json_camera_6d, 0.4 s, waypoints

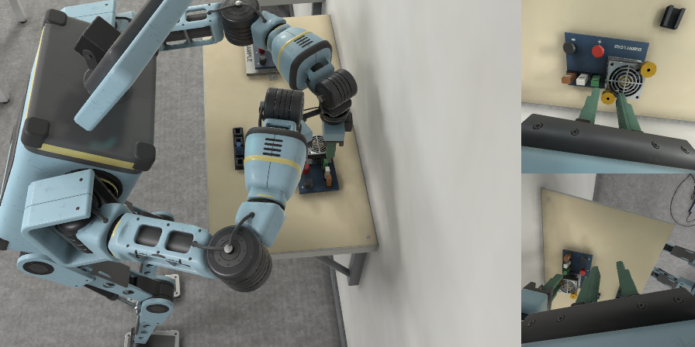R 52 -8 1335, 3 57 82, -86 44 -27, 29. L 171 -66 1505, 3 57 82, 1 -82 57, 29. Base. Camera 1272, -3 -57 -82
{"right": {"position": [0.052, -0.008, 1.335], "rotation": [0.513, 0.692, -0.508, -0.858, 0.436, -0.271], "gripper": 0.029}, "left": {"position": [0.171, -0.066, 1.505], "rotation": [-0.999, 0.007, 0.032, 0.012, -0.819, 0.573], "gripper": 0.029}, "base": [0.000, 0.000, 0.000]}

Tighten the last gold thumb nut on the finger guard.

{"right": {"position": [0.052, -0.008, 1.335], "rotation": [0.512, 0.693, -0.508, -0.858, 0.435, -0.272], "gripper": 0.029}, "left": {"position": [0.171, -0.065, 1.505], "rotation": [-0.674, 0.618, -0.405, -0.738, -0.541, 0.403], "gripper": 0.029}, "base": [0.000, 0.000, 0.000]}
